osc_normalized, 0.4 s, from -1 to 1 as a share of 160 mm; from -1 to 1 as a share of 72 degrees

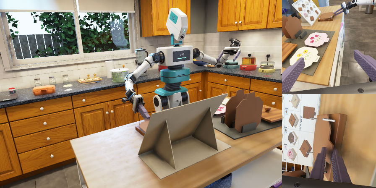R 581 -629 46, 91 1 -42, -42 -1 -91, 16. L 405 280 313, 27 -82 -50, -95 -30 -3, 128. Base. Camera 1584 -1165 535, -86 43 -28, 46 89 -6

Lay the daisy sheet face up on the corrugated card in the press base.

[-0.023, 0.000, -0.001, 0.000, 0.000, 0.000, 0.77, 0.000, 0.000, 0.000, 0.000, 0.000, 0.000, -1.00, 0.000, 0.000, 0.000]
